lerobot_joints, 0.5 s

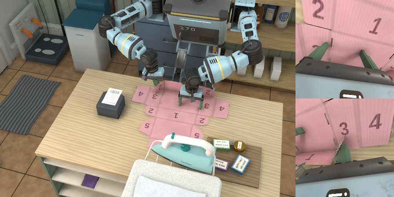R joints 120 43 -99 113 -93 69 -111, 473 -141 36, 2 21 -98, 0 -98 -21, 0. L joints 124 17 -108 84 -86 73 -113, 549 61 15, 0 0 -100, 1 -100 0, 100. Torso joints 333. Base. Camera 1757 225 1363, -65 -22 -73, -28 96 -4
{"right_j1.pos": 119.5, "right_j2.pos": 43.2, "right_j3.pos": -98.8, "right_j4.pos": 112.6, "right_j5.pos": -92.6, "right_j6.pos": 69.5, "right_j7.pos": -110.6, "right_grip.pos": 0, "left_j1.pos": 124.1, "left_j2.pos": 16.5, "left_j3.pos": -107.6, "left_j4.pos": 83.7, "left_j5.pos": -86.0, "left_j6.pos": 73.2, "left_j7.pos": -113.2, "left_grip.pos": 91, "t1.pos": 333.3, "forward.pos": 0.0, "left.pos": 0.0, "turn_left.pos": 0.0}

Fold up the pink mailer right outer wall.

{"right_j1.pos": 119.4, "right_j2.pos": 32.4, "right_j3.pos": -98.5, "right_j4.pos": 105.5, "right_j5.pos": -91.1, "right_j6.pos": 69.6, "right_j7.pos": -107.0, "right_grip.pos": 0, "left_j1.pos": 123.0, "left_j2.pos": 16.3, "left_j3.pos": -108.1, "left_j4.pos": 83.0, "left_j5.pos": -86.5, "left_j6.pos": 72.3, "left_j7.pos": -113.6, "left_grip.pos": 91, "t1.pos": 333.1, "forward.pos": 0.2, "left.pos": -0.2, "turn_left.pos": 0.0}
